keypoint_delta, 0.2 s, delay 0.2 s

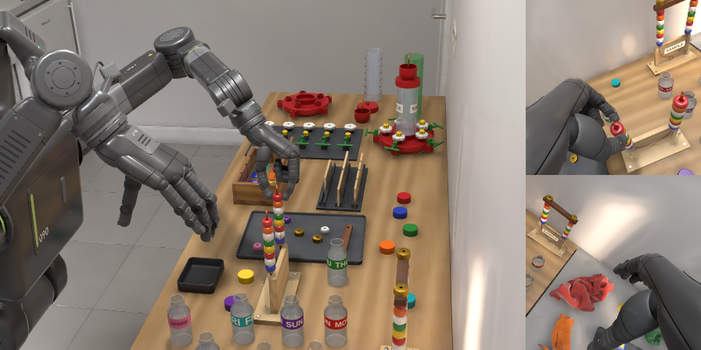R -150 482 824, 0 100 0, 98 0 -20, 96, tips 15 -12 123, 21 106 124, 4 106 125, -13 107 122, -28 104 102. L -7 695 1276, -7 94 -33, -98 -1 20, 9, tips 15 -29 124, 16 -63 126, 6 -43 75, -10 -40 66, -22 -39 60. Base. Camera 914, -2 46 89, 100 5 0

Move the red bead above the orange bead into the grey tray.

R500500500 L500500500508500497491500501t500492498i501510497m500500498r500500498l501500498 B500500500
